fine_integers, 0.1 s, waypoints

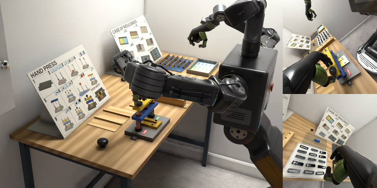R 345 -423 233, 0 1 -100, 94 -34 0, 15, tips 17 26 106, 17 68 108, 7 44 74, -10 40 66, -21 39 60. L 402 138 166, 1 1 -100, 4 100 1, 35, tips 15 -22 124, 23 -72 125, 6 -72 125, -10 -40 64, -22 -39 58. Base. Camera -162 1338 828, 38 -82 -43, -90 -43 2
34460,-42254,23335,-25706,-18008,-89,1500,1733,2574,10615,1722,6790,10801,664,4357,7429,-973,4016,6585,-2148,3942,5959,40229,13762,16607,555,31308,193,3487,1537,-2183,12428,2320,-7151,12520,585,-7190,12515,-1008,-4041,6400,-2181,-3944,5787,0,0,0

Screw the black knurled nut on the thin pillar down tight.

34428,-42241,23353,-25697,-18083,-47,1466,1742,2540,10748,1731,6769,10803,666,4362,7400,-974,4019,6599,-2133,3921,5965,40173,13715,16597,-7653,30305,87,3525,1529,-2142,12423,2327,-7126,12515,584,-7196,12512,-1009,-4042,6524,-2084,-3943,5964,0,-20,0
